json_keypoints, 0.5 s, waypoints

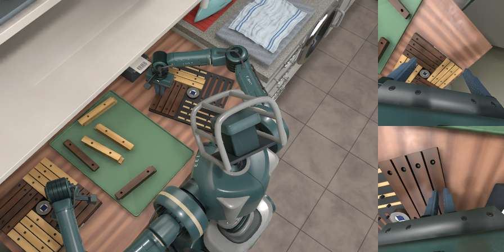R 545 -203 888, 0 0 -100, 92 38 0, 14. L 318 433 1058, 0 0 -100, -53 85 0, 110. Base. Camera -206 563 2399, 31 -41 -86, -73 -68 6
{"right": {"points": [544.6, -202.3, 1008.0, 529.6, -209.0, 888.0, 560.6, -196.1, 888.1]}, "left": {"points": [318.3, 432.4, 1177.9, 283.9, 487.6, 1057.9, 353.1, 377.5, 1057.8]}, "base": [0.0, 0.0, 0.000]}

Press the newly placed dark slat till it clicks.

{"right": {"points": [535.0, -188.6, 1031.1, 506.3, -199.4, 910.9, 564.5, -176.5, 911.2]}, "left": {"points": [321.3, 431.7, 1177.6, 286.5, 487.0, 1057.8, 355.7, 377.0, 1057.4]}}
